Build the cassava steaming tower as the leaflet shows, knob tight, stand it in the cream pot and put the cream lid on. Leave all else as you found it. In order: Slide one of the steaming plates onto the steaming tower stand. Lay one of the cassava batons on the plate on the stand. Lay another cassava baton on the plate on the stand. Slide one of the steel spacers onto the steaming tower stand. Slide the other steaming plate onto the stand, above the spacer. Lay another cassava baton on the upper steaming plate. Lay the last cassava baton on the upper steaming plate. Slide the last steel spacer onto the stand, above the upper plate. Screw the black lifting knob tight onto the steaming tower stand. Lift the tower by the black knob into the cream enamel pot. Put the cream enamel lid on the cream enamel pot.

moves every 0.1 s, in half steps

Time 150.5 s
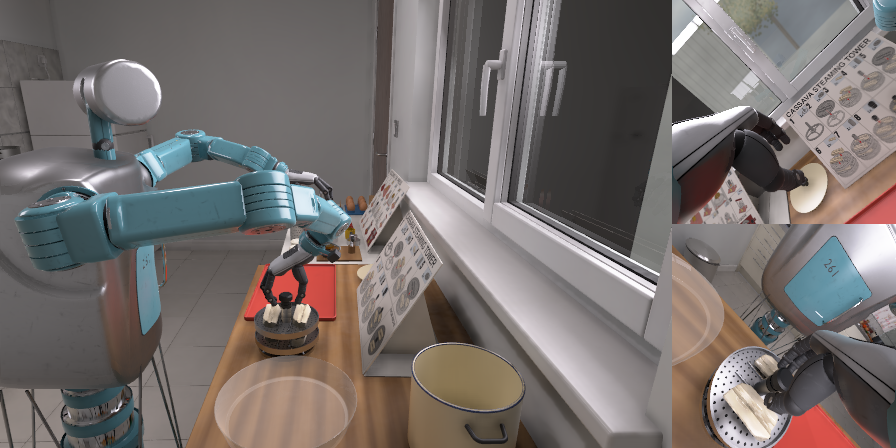C517 R470610469498600507400498490041t515519624i521574625m504575625e471538412 L486573543544590498410544503044t515483624i521424625m504424625e382534585

Ri500499500m500498500
Rt500504500i500495500m500495500
Rm500495500
Rt500504500i500495500m500495500
Rt500503500i500495500m500495500
Rt500503500i500496500m500495500
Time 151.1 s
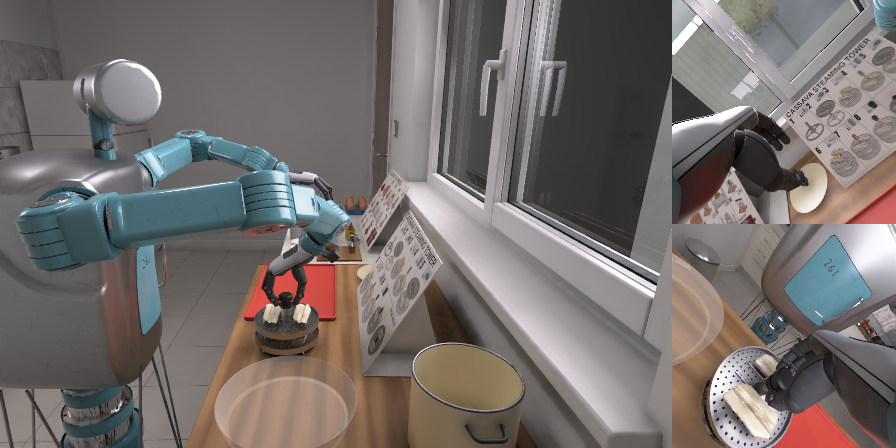C517 R470610469498600507400498491031t515523624i521569625m504569625e471538412 L486573543544590498410544503044t515483624i521424625m504424625e382534585

Rt500503500i500495500m500494500
Rt500503500i500495500m500494500
Rt500503500i500495500m500494500
Rt500501501i500501500m500494500
Rt500501500i500498499m500499499
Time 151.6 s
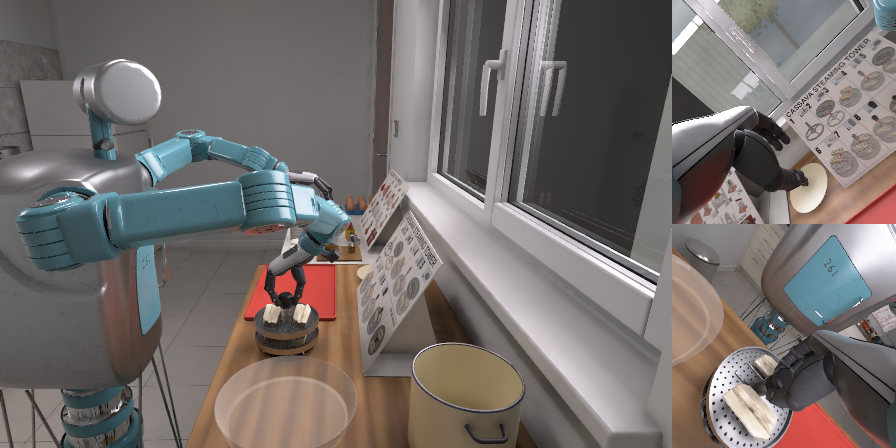C517 R470610470498600507400498491022t516525625i521564626m504560626e471538412 L486573543544590498410544503044t515483624i521424625m504424625e382534585

Rt500511498i499491498m501497498
Rt501519494i499486496m501494497
hold
Rt502518494i499486495m500492497
R500498500500512500500t502518495
R500498500500528500500
